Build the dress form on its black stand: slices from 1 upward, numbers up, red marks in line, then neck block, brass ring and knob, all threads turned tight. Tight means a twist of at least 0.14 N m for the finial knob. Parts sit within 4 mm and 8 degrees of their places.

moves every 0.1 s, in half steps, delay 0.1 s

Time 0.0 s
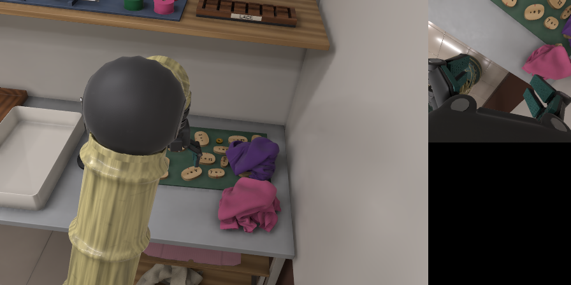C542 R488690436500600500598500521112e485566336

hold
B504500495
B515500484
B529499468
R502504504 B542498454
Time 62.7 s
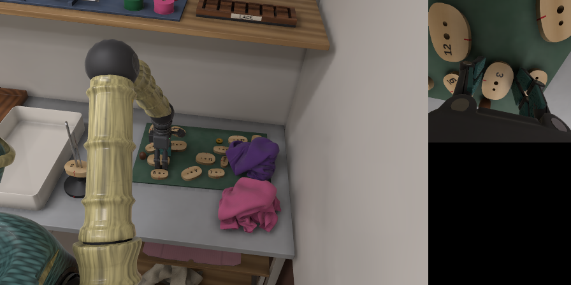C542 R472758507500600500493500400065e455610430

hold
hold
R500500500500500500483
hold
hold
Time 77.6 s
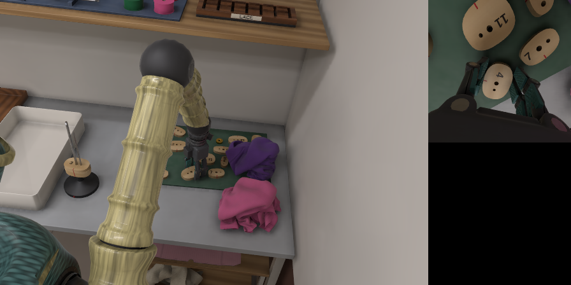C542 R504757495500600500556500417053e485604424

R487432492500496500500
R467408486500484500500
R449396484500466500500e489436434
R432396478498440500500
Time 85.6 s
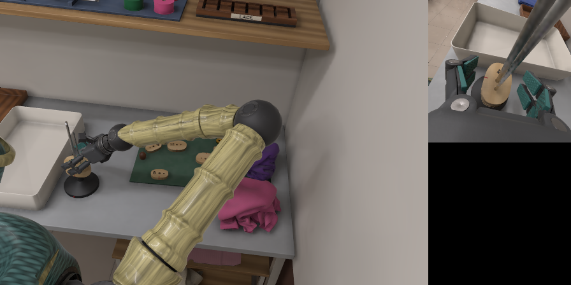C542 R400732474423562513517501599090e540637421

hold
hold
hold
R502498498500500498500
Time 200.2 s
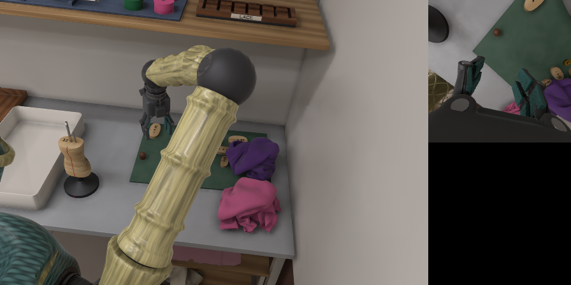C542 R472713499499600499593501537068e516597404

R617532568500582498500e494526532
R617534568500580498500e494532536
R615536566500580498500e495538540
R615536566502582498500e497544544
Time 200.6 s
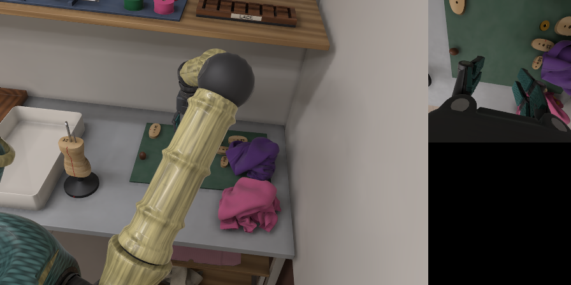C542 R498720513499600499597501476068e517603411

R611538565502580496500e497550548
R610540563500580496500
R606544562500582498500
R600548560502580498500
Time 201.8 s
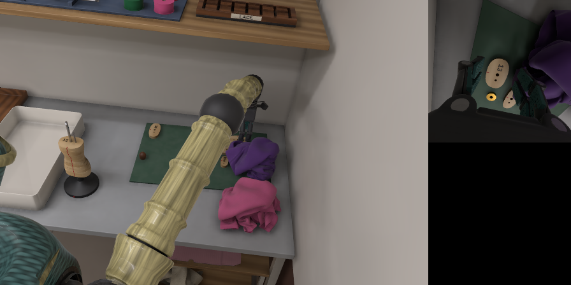C542 R552748544499600499503499400068e519646438

hold
hold
R498502500500500500495
R498506500
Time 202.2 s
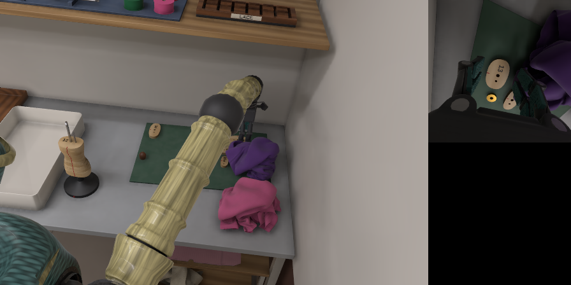C542 R552749544499600500503500400068e519646438

R498518500
R498528500
R498534500
R498532500e506518503
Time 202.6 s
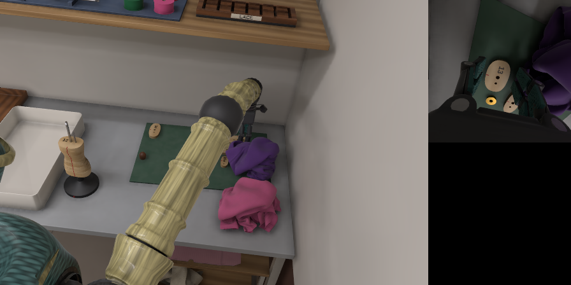C542 R552753544499600500503500400063e519648439

R498522500e506514501
R500510500
R500502500
hold
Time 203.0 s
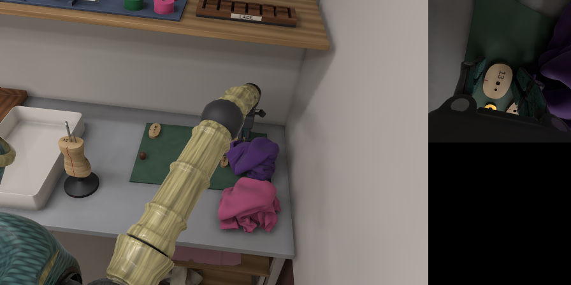C542 R552758544499600500503500400063e519652439

hold
R500498500502500498480
hold
R498498498500500500500
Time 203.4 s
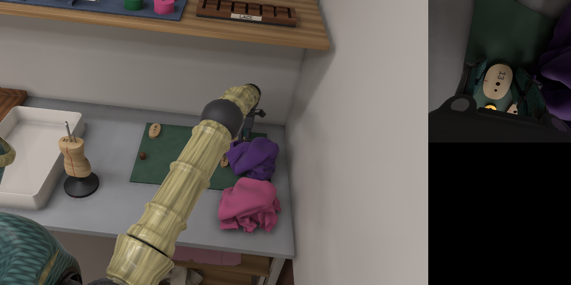C542 R552758544500600501503501400051e519651439

R498500498
R500500500
hold
hold
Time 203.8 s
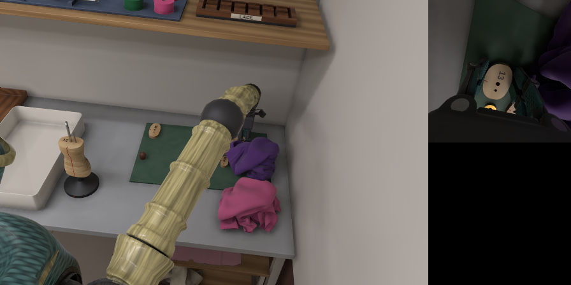C542 R552758544500600500503500400051e519651439

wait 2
R498490500
R496480498
R491456491
R482436482500498500500
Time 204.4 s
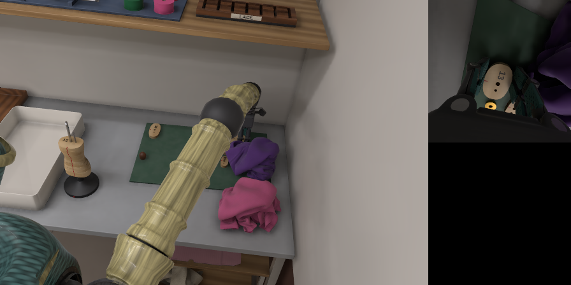C542 R552755544500600500503500400051e519650439

R463416468498488500500
R445408453498474500500
R430412446498454500500e496396445
R420418443498438500500
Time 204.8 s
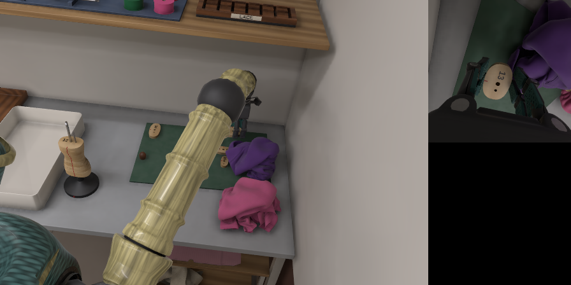C542 R543737536500600501517501402051e517631432

R416428440498430502500
R409434437498424502500
R405438437498424502500
R401440434498424500500e509440441
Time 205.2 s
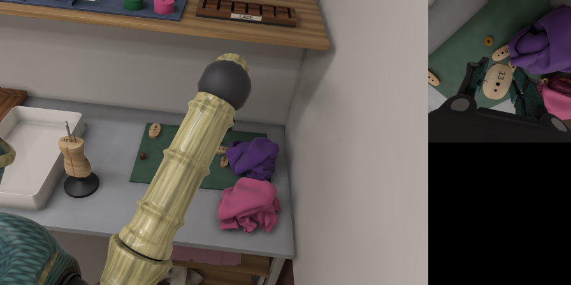C542 R524722523500600501565500424051e517611418

R399444434496424500500
R397448434496424502500
R393450433498424502500
R391450431498424502500e512464451
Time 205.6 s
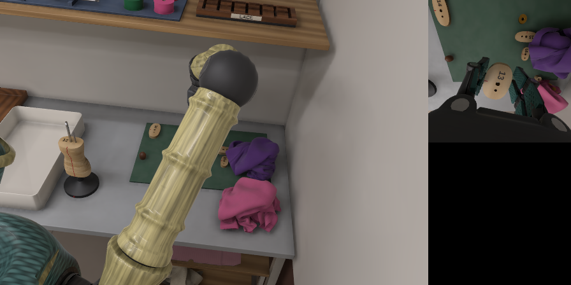C542 R502710508501600500596499472051e517598405

R389452431498424502500e513472457
R389456433498424502500e508478463
R387458433498424502500e506484468
R383458432498424502500e505486476
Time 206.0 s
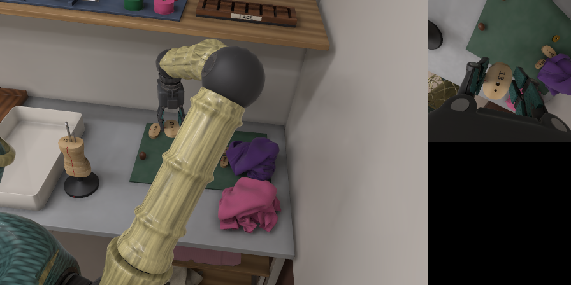C542 R478700494501600500596499529051e518590395

R381458434498424500500e502490484
R382460436498424502500
R380462440498424502500
R377462446498424502500
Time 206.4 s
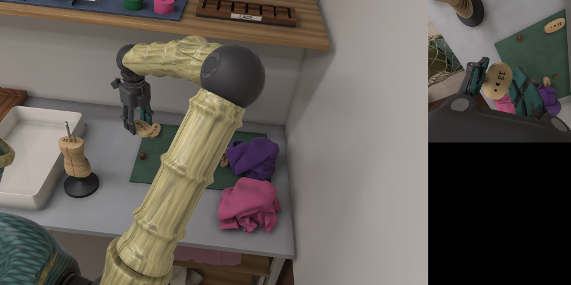C542 R452691479501600500564500577051e518587390

R378464456498432502500e473500523
R383468466498444502500e467502528
R400476480500464502500e458502529
R418480493500482502500e457500523
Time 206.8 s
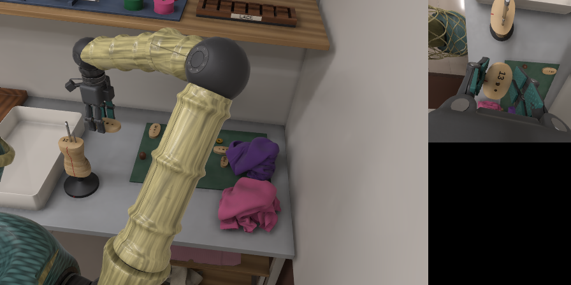C542 R427684471501600500523500597051e511586394

R446486498500492502500e468500516
R472494501
R490498501
hold
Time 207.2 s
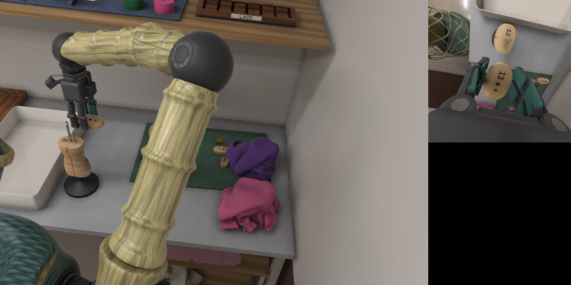C542 R417682471501600500518500598051e504586397

R498500500
hold
hold
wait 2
R496500502
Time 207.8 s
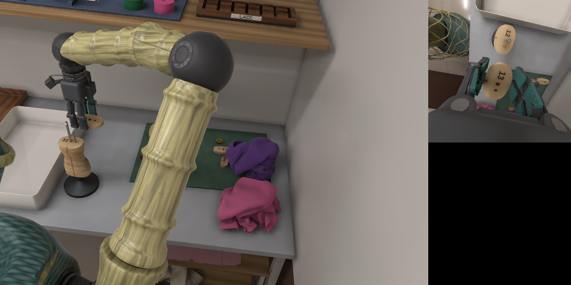C542 R417682471500600500518500598051e504586397

R488500503
R471500505
R453498507
R437500507
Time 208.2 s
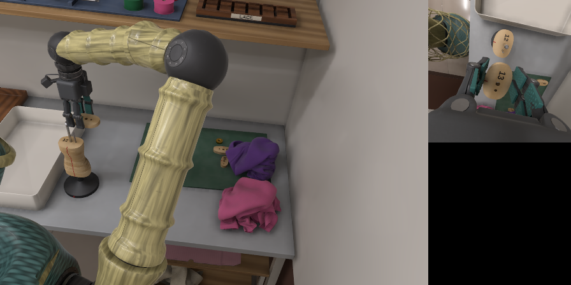C542 R412682472500600500518500598051e501586399

R431500508
R439500507e455506525
R455500507500498500500e467506520
R475506503e481504512
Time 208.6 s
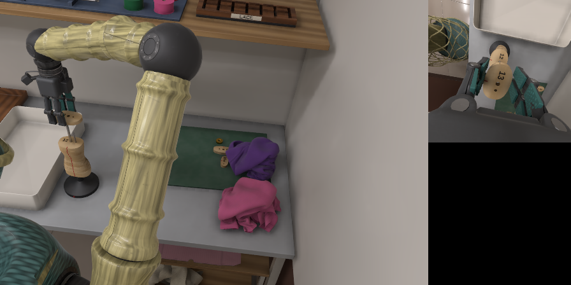C542 R399682473501600499518500598051e490586404

R488510501
R496512500
R500512500
R500512500
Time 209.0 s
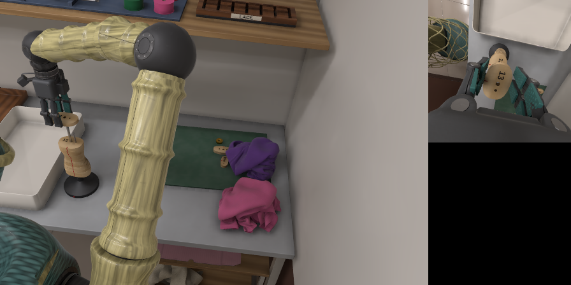C542 R396684474501600499517501599051e487587406

R500512500
R500510500
R500508500
hold
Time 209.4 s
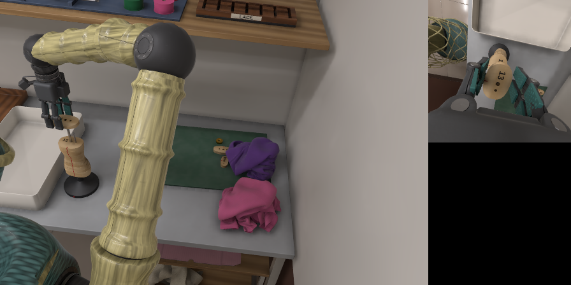C542 R396686474501600499517500599051e487587406

hold
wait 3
R500506498
R500512498
R500526500
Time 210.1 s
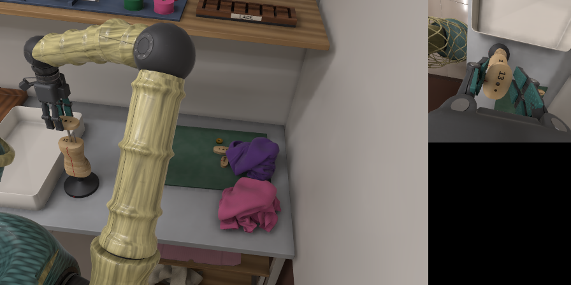C542 R396688474501600499517500599051e486587407

R500538500
R498544500
R498544500
R500544500
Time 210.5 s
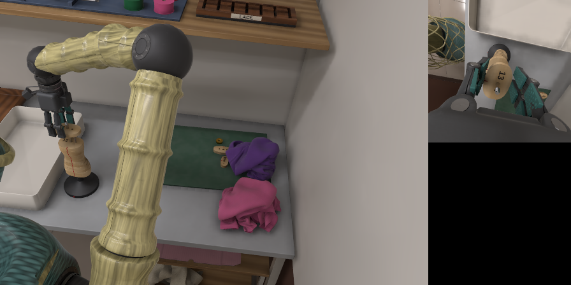C542 R396696474501600499517501599051e485589409

R500542500e498514516
R500534500e500514514
R500524498
R498514498
